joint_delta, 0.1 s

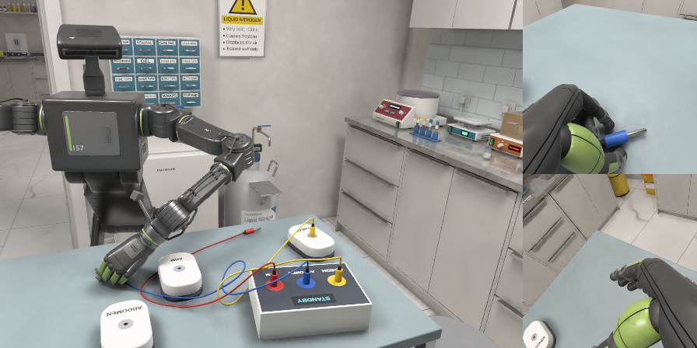R joints 105 55 -64 123 -103 90 -42, 468 -154 366, 43 69 -58, 66 -68 -32, 96, tips 15 -12 123, 21 106 124, 4 106 125, -13 107 122, -28 104 102. L joints 79 52 -101 92 126 -33 -9, 487 128 14, -32 -50 -81, -84 54 0, 16, tips 16 -25 124, 15 -69 125, 6 -44 74, -10 -40 66, -22 -40 59. Torso joints 408. Base. Camera 1367 416 608, -93 9 -35, 9 100 3

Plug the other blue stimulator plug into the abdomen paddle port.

L499500499500499501500495t500495499i501506499m500500500r500500499l501500499 B500500500
